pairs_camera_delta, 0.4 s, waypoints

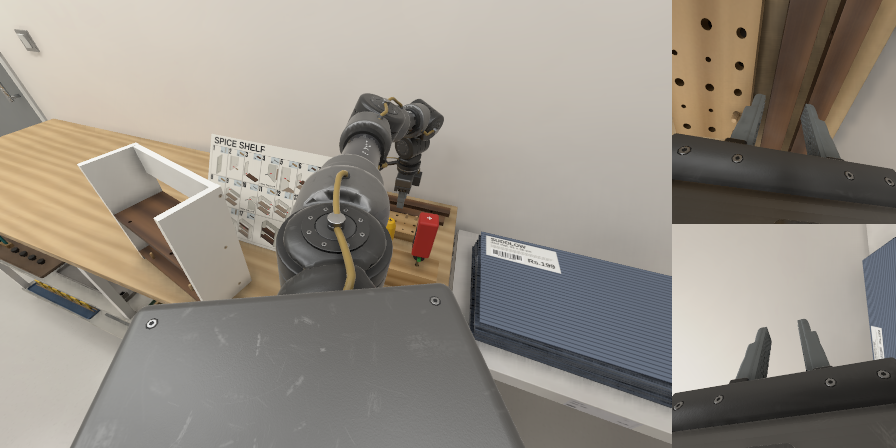R 594 214 126, 67 -49 57, -1 75 66, 32. L 220 -81 942, 3 70 71, 36 -67 64, 42. Base. Head 85 42. Camera 630, 0 -74 -67

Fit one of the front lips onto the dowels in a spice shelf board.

R: position x=+0 y=+0 z=+0 rotation rx=+0.0 ry=+0.1 rz=-0.1 | L: position x=+1 y=+32 z=+32 rotation rx=+0.5 ry=+0.0 rz=+0.0 | base forward=+0 left=+0 turn_left=+0.0 | head pan=-0.1 tilt=+0.0
